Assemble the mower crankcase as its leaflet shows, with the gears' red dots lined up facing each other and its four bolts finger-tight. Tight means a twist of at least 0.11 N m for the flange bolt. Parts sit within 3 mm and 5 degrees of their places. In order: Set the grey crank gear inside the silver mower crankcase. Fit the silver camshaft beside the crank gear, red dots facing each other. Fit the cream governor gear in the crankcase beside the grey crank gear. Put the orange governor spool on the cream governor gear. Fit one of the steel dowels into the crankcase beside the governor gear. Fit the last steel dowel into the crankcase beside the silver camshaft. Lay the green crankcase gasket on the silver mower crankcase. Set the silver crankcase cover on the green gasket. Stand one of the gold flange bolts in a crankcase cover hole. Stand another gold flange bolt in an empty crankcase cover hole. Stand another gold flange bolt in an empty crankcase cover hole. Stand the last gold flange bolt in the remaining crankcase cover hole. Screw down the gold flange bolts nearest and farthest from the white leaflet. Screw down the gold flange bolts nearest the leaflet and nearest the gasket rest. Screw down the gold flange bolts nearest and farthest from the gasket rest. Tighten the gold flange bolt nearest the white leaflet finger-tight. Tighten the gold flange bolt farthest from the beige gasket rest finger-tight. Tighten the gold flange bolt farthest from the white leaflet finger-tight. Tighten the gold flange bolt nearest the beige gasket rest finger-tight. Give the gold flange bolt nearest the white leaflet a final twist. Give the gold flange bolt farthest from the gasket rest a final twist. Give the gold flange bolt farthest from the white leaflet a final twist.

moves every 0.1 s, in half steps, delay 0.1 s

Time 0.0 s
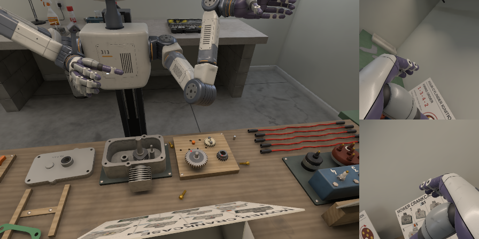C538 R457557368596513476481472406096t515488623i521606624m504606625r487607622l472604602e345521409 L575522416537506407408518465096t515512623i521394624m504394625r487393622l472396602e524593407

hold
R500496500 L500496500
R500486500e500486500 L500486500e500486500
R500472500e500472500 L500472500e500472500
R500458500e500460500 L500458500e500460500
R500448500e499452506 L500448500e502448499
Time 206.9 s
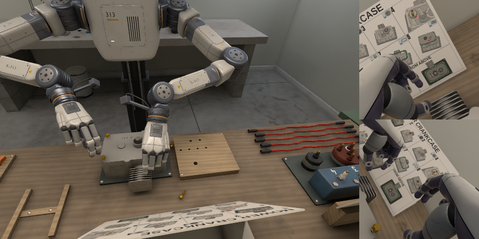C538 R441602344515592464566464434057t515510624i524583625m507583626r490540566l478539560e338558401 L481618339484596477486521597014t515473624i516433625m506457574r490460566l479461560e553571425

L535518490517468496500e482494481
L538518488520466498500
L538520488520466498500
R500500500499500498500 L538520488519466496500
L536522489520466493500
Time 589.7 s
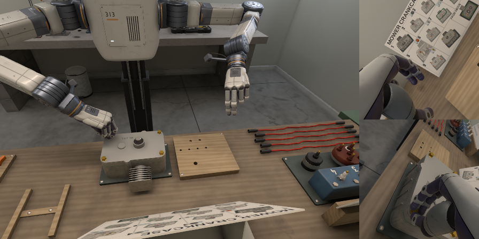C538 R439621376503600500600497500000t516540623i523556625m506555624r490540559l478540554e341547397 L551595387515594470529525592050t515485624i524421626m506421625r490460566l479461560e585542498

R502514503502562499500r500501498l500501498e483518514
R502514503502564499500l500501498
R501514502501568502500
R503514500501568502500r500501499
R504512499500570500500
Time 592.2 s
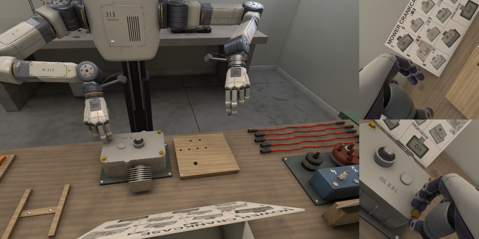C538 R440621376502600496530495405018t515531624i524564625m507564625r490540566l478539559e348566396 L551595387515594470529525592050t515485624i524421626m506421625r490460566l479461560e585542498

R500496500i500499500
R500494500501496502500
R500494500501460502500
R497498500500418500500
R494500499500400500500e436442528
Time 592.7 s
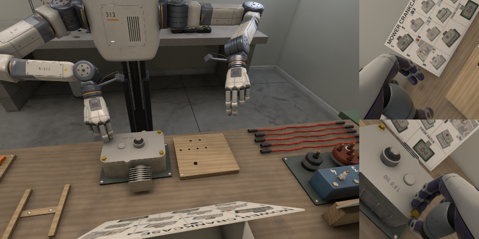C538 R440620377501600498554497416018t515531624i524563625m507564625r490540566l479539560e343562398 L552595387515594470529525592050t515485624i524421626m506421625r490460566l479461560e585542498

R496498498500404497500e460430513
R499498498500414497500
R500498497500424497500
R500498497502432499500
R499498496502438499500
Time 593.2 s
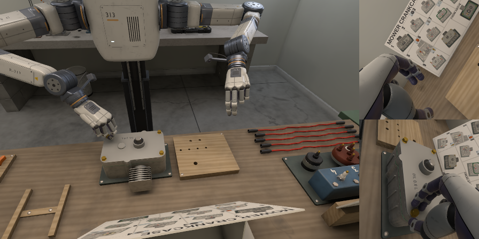C538 R439620377502600499596498473018t515531624i524563625m507564625r490540566l479539560e338547399 L551595387515594470529525592050t515485624i524421626m506421625r490460566l479461560e585542498

R499498496499438498500
R500500497499434498500e516530491
R502500499500430500500e521560492
R500502500502440499500e523562494
R500502500502464499500
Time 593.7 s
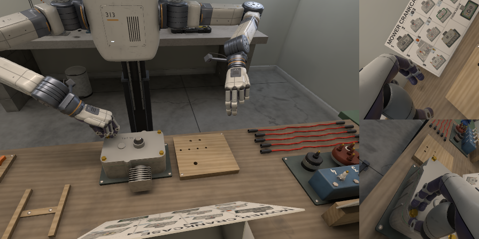C538 R439620376503600501597497524018t515531624i524563625m507564625r490540566l479539560e342551397 L551595387515594470529525592050t515485624i524421626m506421625r490460566l479461560e585542498

R500508500
R500514500
R500516500
hold
R497514500
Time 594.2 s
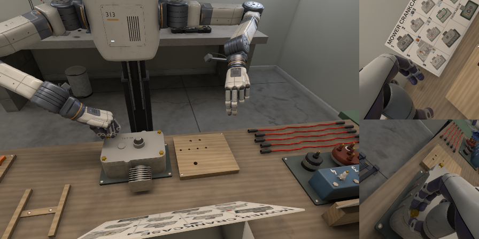C538 R440621376504600502594496533018t515531624i524563625m507563625r490540566l478539560e344556396 L551595387515594470529525592050t515485624i524421626m506421625r490460566l479461560e585542498

hold
hold
hold
Rt500504500i500495500m500496500
R496514498500502503500
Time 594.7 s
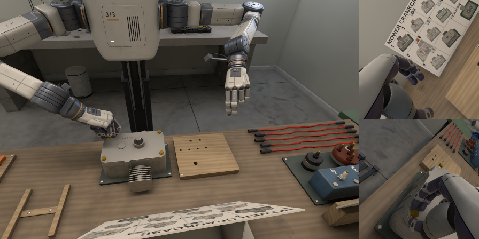C538 R440621376504600502594495533017t515531624i524563625m507563625r490540566l478539560e344557396 L551595387515594470529525592050t515485624i524421626m506421625r490460566l479461560e585542498

Rt500504500i500495500m500496500
R494514499500504503500t500501500i500499500m499500500
Rt500506498i499497499m499498499r500500499l501500499
R496514498500504503500t501509497i499496499m500497499r500500497l501500497
R496514498498508501500
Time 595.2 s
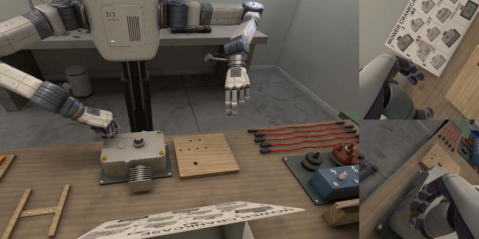C538 R440621376504600502595496531008t516535624i523557625m506558624r490540565l479539558e343556396 L551595387515594470529525592050t515485624i524421626m506421625r490460566l479461560e585542498

R497514500498510501500r500500497l501501497
R498514501498518501500r500500497l501501498
R500514500501528502500m500498499r500500497l501501498
R500514500501546502500t499503500r500500497l500500498
R500514503501560502500r500500497l500500498
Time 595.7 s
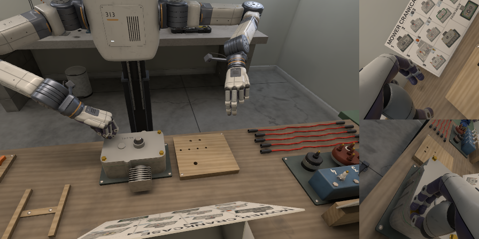C538 R439621376504600500599496510002t516539622i523556624m506557624r490540560l479540555e340555398 L551595387515594470529525592050t515485624i524421626m506421625r490460566l479461560e585542498

R501514504501568502500l500501498
R501514502501568502500r500501498l501501498e481522518
R501514502500570500500t501504499i500499500m500499500
R501514502500572500500r499501498l500501498
R501514502500574500500r499501499
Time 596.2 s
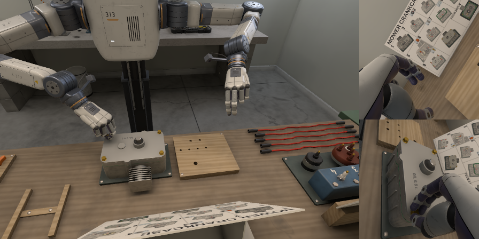C538 R439621377503600498588496453002t515539623i524555624m506556624r490541557l478541552e336559402 L551595387515594470529525592050t515485624i524421626m506421625r490460566l479461560e585542498

R503514500500574500500
R504514499500574500500r500502499
R503514498501572502500
R503514498501572502500t501505499e554544479
R502512496501572502500e560540477
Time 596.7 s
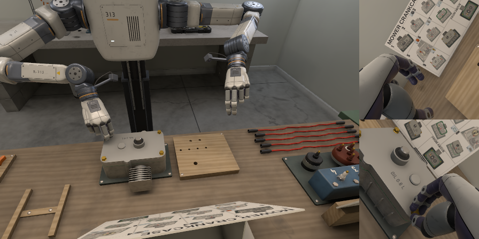C538 R440621377502600497549496413002t516538623i524554624m506556624r490543556l477542551e341569402 L551595387515594470529525592050t515485624i524421626m506421625r490460566l479461560e585542498

R500512497500550500500
Ri499499500
Rm500499500
hold
R500512497501500502500t500505499m500499500
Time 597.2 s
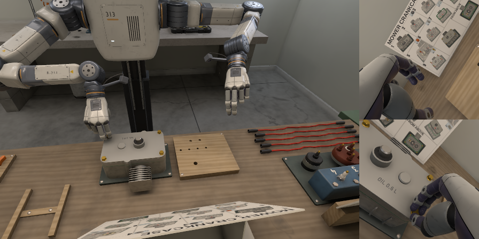C538 R440621377502600496523496403001t516539623i523554624m506554624r490543556l477542551e349574399 L551595387515594470529525592050t515485624i524421626m506421625r490460566l479461560e585542498

hold
Rt500502499i500502500m500503500r500499502l501499502
Rt500495500i501506501m500507501r500499505l502498505
Rt499492501i501508501m501509502r500497509l501499505
Rt499493501i501508501m501508502l501499505
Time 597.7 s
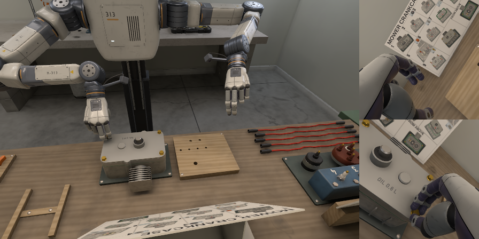C538 R440621376501600496523496403009t515535624i523558624m506559624r490542561l478540555e350574399 L551595387515594470529525592050t515485624i524421626m506421625r490460566l479461560e585542498

Rr500499505l501499505
Rt500498500i500503501
R500508503
R498504501
R498502501
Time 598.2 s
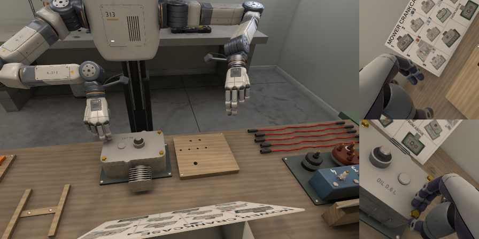C538 R440621376501600496523496403018t515530624i524564625m507563625r490540566l479539560e350574399 L551595387515594470529525592050t515485624i524421626m506421625r490460566l479461560e585542498

R498498501
R501496502
R500494500
R500494500
hold
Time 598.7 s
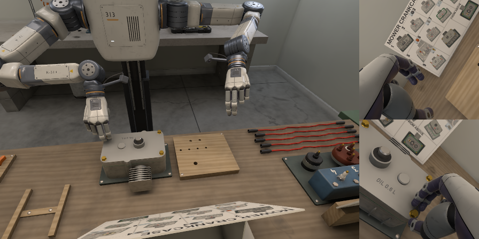C538 R440620377501600497523496403019t515530624i524564625m507564625r490540566l479539560e350573398 L551595387515594470529525592050t515485624i524421626m506421625r490460566l479461560e585542498

hold
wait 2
R500502500500494500500
R500502500500462500500
R500502500500426500500
R497500500500404500500e433440523
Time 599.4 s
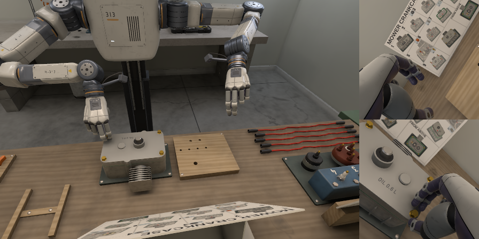C538 R440620377501600497533497406019t515530624i524564625m507564625r490540566l479539560e347572399 L551595387515594470529525592050t515485624i524421626m506421625r490460566l479461560e585542498

R496500498502400499500
R498498497502408499500e465434505
R499498498500418497500
R500498497500422497500
R499498496500426497500
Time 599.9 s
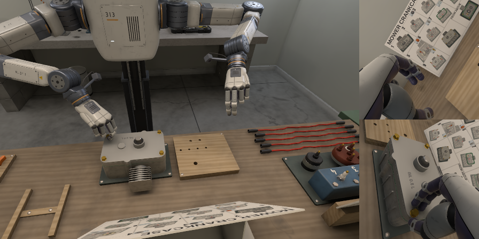C538 R439620377502600499593497463019t515530624i524564625m507564625r490540566l479539560e336556401 L551595387515594470529525592050t515485624i524421626m506421625r490460566l479461560e585542498

R499498496500428497500
R500500497500424500500
R500500497500414500500
R502500499502426499500
R503504500502460499500
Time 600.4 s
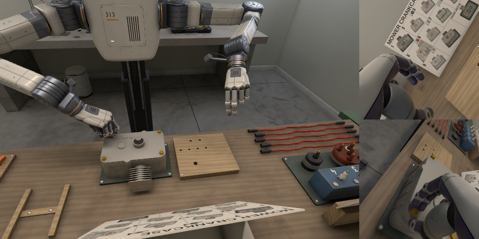C538 R439620376503600501595497530019t515530624i524564625m507564625r490540566l479539560e344556396 L551595387515594470529525592050t515485624i524421626m506421625r490460566l479461560e585542498

R500510500
R498516501
R498516501500500500500
hold
hold
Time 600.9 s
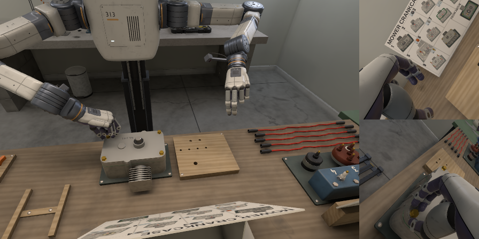C538 R440621376504600502592496540018t515530624i524564625m507563625r490540566l479539560e345558396 L551595387515594470529525592050t515485624i524421626m506421625r490460566l479461560e585542498

Ri500499500
hold
hold
R494514499500502503500t500504500i500496500m500496500
hold
R494514499500504503500t500504500i500496500m500496500
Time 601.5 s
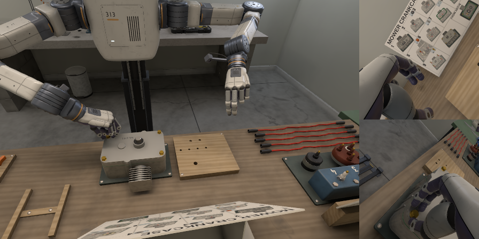C538 R440621376504600502592495540015t515531624i524562625m507561625r490540566l479539560e345558396 L551595387515594470529525592050t515485624i524421626m506421625r490460566l479461560e585542498

Rt500501500i500500501m500501500
R496514498500504503500t500505499i499498500m500499500r500500499l500500499
R496514498500504503500t501509497i499497499m500497499r500500497l501500497
R496514498500508503500
R497514500498510501500i500497499r500500497l501501497
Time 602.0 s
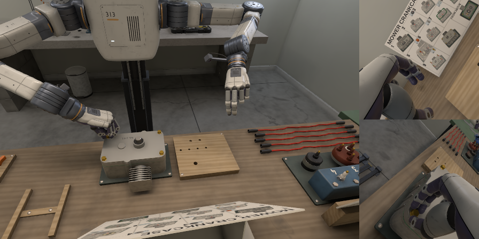C538 R440621376504600502593496536007t516536623i523558624m506557624r491540564l479539558e344558396 L551595387515594470529525592050t515485624i524421626m506421625r490460566l479461560e585542498

R498514501498518501500r499500497l501500497
R498514501500528500500t499506499
R498514501501546502500r500500497l500500498
R498514501500564503500r500500497l500500498
R500514503500572503500l500501498
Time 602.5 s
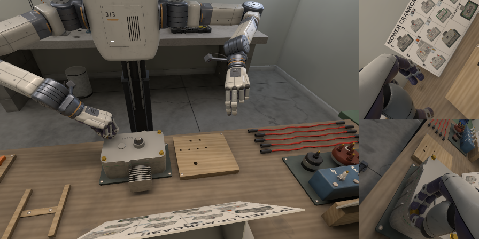C538 R440621376503600500600497505004t515538623i524557624m506557624r490540559l478539554e339555399 L551595387515594470529525592050t515485624i524421626m506421625r490460566l479461560e585542498

R499514506500574500500m500498500r500501497l501501498e479520522
R499514506502574499500l501501498
R501514504502576499500t501505499i500499500l500501499
R501514502501576502500r499501499l500501499
R503512500501578502500l500501499
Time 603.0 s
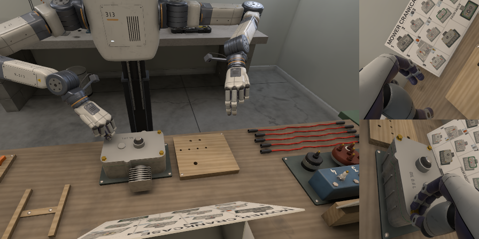C538 R439621377503600498583496444001t515539623i524556624m506555624r490541557l478541552e337562403 L551595387515594470529525592050t515485624i524421626m506421625r490460566l479461560e585542498

R503512500500578500500m500499500r499502499l500501499
R503512500500578500500i499499501e542552487
R502512499502578499500t501505499e555546481
R503512500502572499500
R504512502500546500500i499498500m500499500
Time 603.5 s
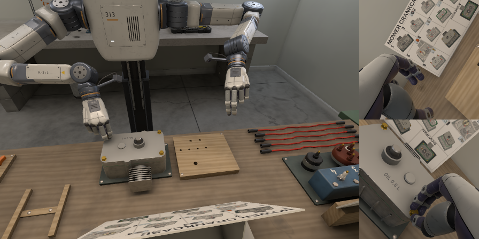C538 R439621376502600496537496407002t513538623i523556625m506555624r490543556l477542551e344571401 L551595387515594470529525592050t515485624i524421626m506421625r490460566l479461560e585542498

R504514502501520502500
Rt503503499i500499500m500501500r500499501l501500501
R502514499t503502500r500499502l502499502
Rt502502500i501500500r500499503l502499503
Rt501500500i500501500r500499504l501499503
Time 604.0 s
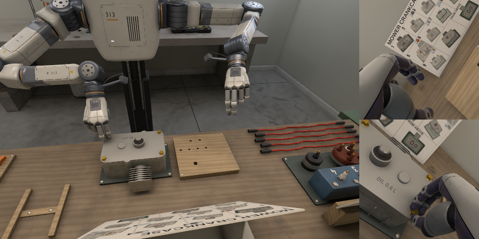C538 R440621377501600496523496403002t514538624i524555625m506555624r490542558l478541553e349575399 L551595387515594470529525592050t515485624i524421626m506421625r490460566l479461560e585542498

R503512498t500499500m500501500
Rt500493500i500507501m500507501r500499503l500499502
Ri500507501m500509501r500499503l501499503
Rm501508501r500499504l501499504
R500512503
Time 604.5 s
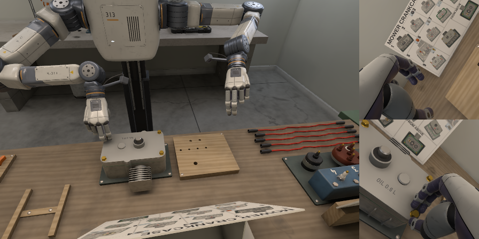C538 R440621376501600496524495403016t515531624i524562625m506562625r490540563l478539557e350575399 L551595387515594470529525592050t515485624i524421626m506421625r490460566l479461560e585542498

Rr500500502l501500502
R498508504r500500501
R500504503r500500501
R498502501
R500498500
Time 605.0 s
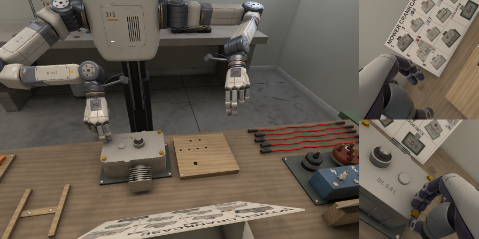C538 R440621376501600496524496403018t515530624i524563625m507564625r490540566l479539559e350575399 L551595387515594470529525592050t515485624i524421626m506421625r490460566l479461560e585542498

R500494500
hold
R500494500
hold
hold
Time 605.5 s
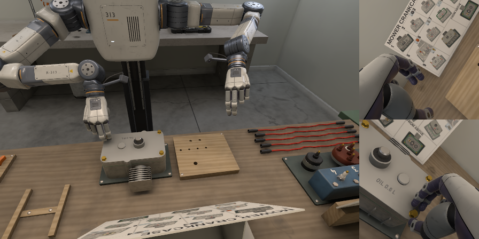C538 R440620377501600497524496403018t515530624i524563626m507564625r490540566l479539559e350574399 L551595387515594470529525592050t515485624i524421626m506421625r490460566l479461560e585542498

hold
R500502500
R500502500500496500500
R500502500500466500500
R500500500500432500500
R497500500500414500500e434446522
R496500501502410499500
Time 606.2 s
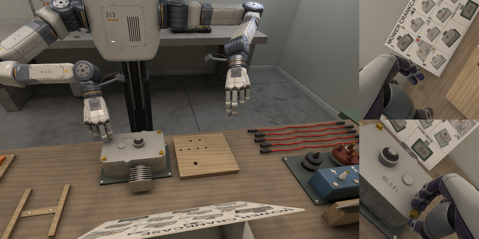C538 R440620377501600497551497414018t515530624i524563626m507564625r490540566l479539559e341569402 L551595387515594470529525592050t515485624i524421626m506421625r490460566l479461560e585542498

R497500500502410499500
R499500498500414497500e480440499
R500502497500444497500
R499504496
R500512500
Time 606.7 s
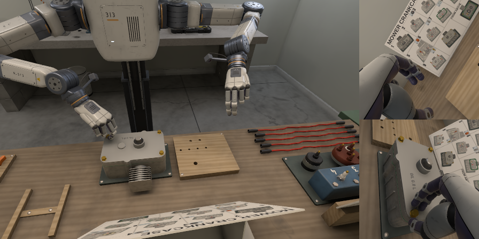C538 R440620377503600499592497461018t515530624i524563626m507564625r490540566l479539559e336558402 L551595387515594470529525592050t515485624i524421626m506421625r490460566l479461560e585542498

R500514500
R498514501500500500500
hold
hold
Ri500499500m500499500
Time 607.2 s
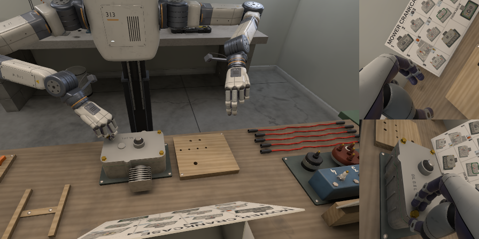C538 R440621376505600498592495462018t515530624i524563625m507564625r490540566l479539559e336558402 L551595387515594470529525592050t515485624i524421626m506421625r490460566l479461560e585542498

Rt500504500i500495500m500496500
hold
Ri500495500m500496500
Rt500504500i500496500m500496500
Rt500501500i500499500m499500500
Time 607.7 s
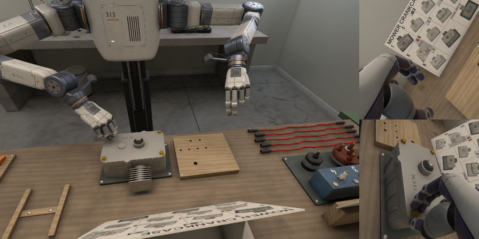C538 R440621377505600498592495462010t515533624i524558625m507559625r490540566l479539559e336558402 L551595387515594470529525592050t515485624i524421626m506421625r490460566l479461560e585542498

Rt501506498i499497499m500498499r500500499l500500499
Rt501512496i499495498m500496498r500500497l501500497
Rt501513496i499494498m500494498
Rr500500497
Rr500500497l501501498
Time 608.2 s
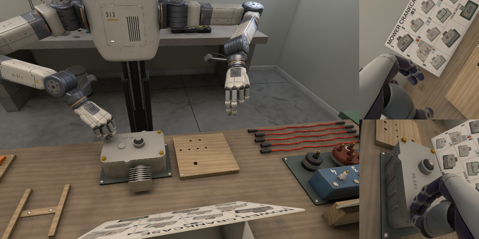C538 R439621377504600499592496462000t516540622i523554624m506555623r490540563l479539556e336558403 L551595387515594470529525592050t515485624i524421626m506421625r490460566l479461560e585542498

R502514496r500500497l501501498
R502514496501502502500r500500497l500500498
R503514498501504502500r500500497l500500498
R502514499500506500500l500500498
R502514499500510500500r499501498l500501498
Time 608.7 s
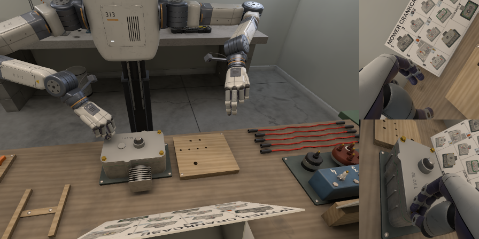C538 R440621377504600499591496459000t515539623i523553623m506552623r491540559l478540553e336559403 L551595387515594470529525592050t515485624i524421626m506421625r490460566l479461560e585542498

R500514500501514502500
R500514500501522502500r499501499l500501498
R502514499501530502500r500501499
R503514500501538502500l500501499
R503514500501540502500r500501499e515526497
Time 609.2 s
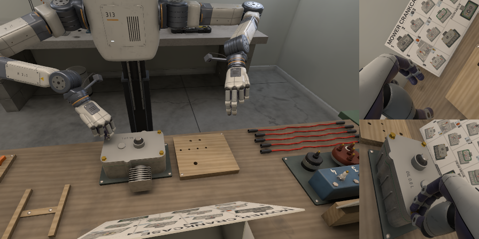C538 R440621377504600498581496441000t515540623i523553623m506553623r490541557l477541551e336563403 L551595387515594470529525592050t515485624i524421626m506421625r490460566l479461560e585542498

R503516500501540502500r500501499e514524495
R502514499501538502500l501500500
R502514499501540502500t502508498r499501499
R502514499501540502500
R502514499501540502500
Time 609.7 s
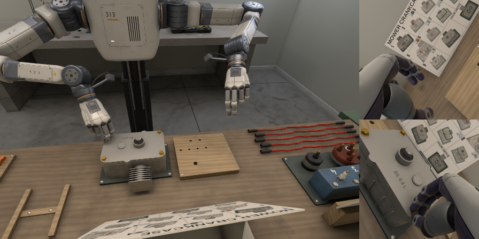C538 R440621377503600497559496420000t514540623i523552623m506553623r490543556l477542551e339567402 L551595387515594470529525592050t515485624i524421626m506421625r490460566l479461560e585542498

R500514497501538502500m500499500
R502514496500538503500
R502514496500540503500m500499500
R502514496501532502500i499499500
Re517508493
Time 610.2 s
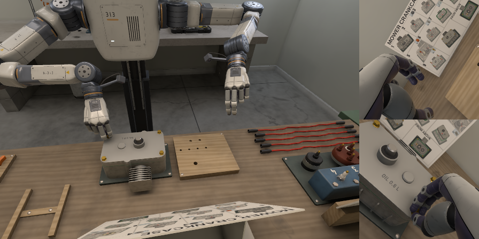C538 R440621377502600496530496405000t514541623i523552623m505552622r489543556l477541551e346574400 L551595387515594470529525592050t515485624i524421626m506421625r490460566l479461560e585542498

hold
hold
hold
hold
Rt501503499i500502501m501503501r500499502l501499502
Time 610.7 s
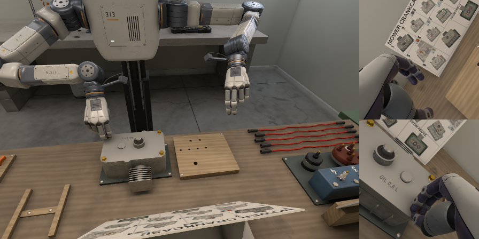C538 R440621377501600496527496404000t515541623i523552623m505551622r489543556l477541551e349574399 L551595387515594470529525592050t515485624i524421626m506421625r490460566l479461560e585542498

Rt500495501i501507502m501508502r500499505l501499504
R500514493t500490502i501511503m501511503r500500507l502497506
Rt500491501i501511502m501511502r500500507l502499507
Rt500494501m501508502r500499505
Rr500498503
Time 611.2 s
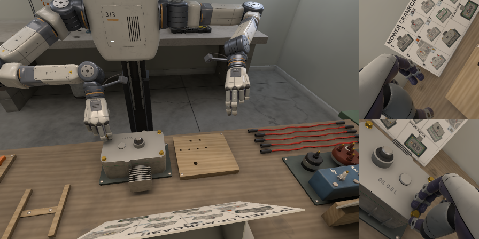C538 R440621376502600495527495404016t515531624i524562625m506562624r490542564l479539559e349574399 L551595387515594470529525592050t515485624i524421626m506421625r490460566l479461560e585542498

Rm500502501
hold
R498510501
R497504502
R497498502
R498494501
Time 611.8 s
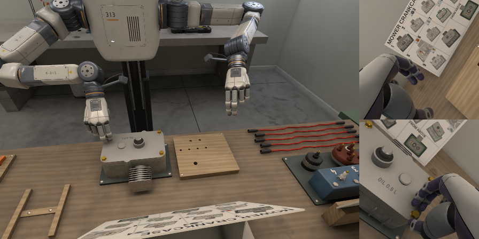C538 R440621376502600496527496404019t515530625i524564625m506564625r490540566l479540560e349574399 L551595387515594470529525592050t515485624i524421626m506421625r490460566l479461560e585542498

R500492500
hold
hold
hold
R500484500497496500500
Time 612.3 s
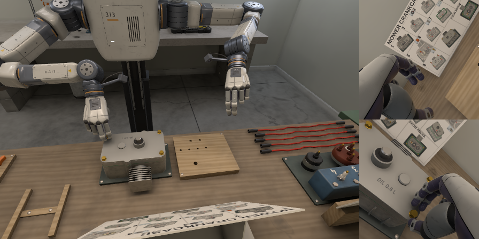C538 R440620377501600497527496404019t515530625i524564625m506564625r490540566l479540560e349573399 L551595387515594470529525592050t515485624i524421626m506421625r490460566l479461560e585542498

R500468497497488500500
R500470490497476500500
R502484486499466498500
R501494484500462500500
R502494482500460500500
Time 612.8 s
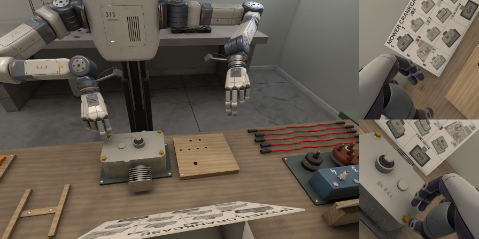C538 R440614374502600495547495412019t515530625i524564625m506564625r490540566l479540560e344568400 L551595387515594470529525592050t515485624i524421626m506421625r490460566l479461560e585542498

R502496482500458500500e473468507
R501496484500458497500
R501496484500460497500
R501496484500460500500
R503496483500460500500
